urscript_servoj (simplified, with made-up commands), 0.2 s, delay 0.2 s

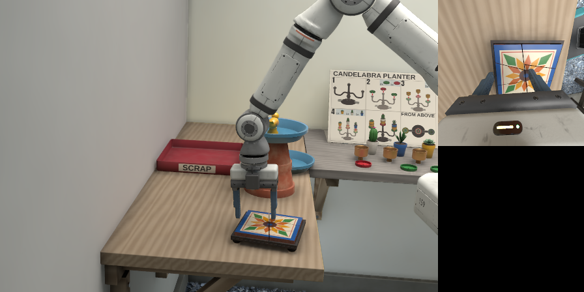R joints 20 46 107 0 32 85, 530 -168 48, -8 2 -100, -96 25 8, 76. Torso joints 524. Camera 730 1121 597, -8 -96 -28, -100 7 3
servoj([0.3414, 0.8068, 1.8621, -0.0066, 0.5556, 1.4919])
rq_move(78)
set_torso([0.524])

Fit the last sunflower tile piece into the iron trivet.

servoj([0.3438, 0.6387, 1.9525, -0.0061, 0.6341, 1.4891])
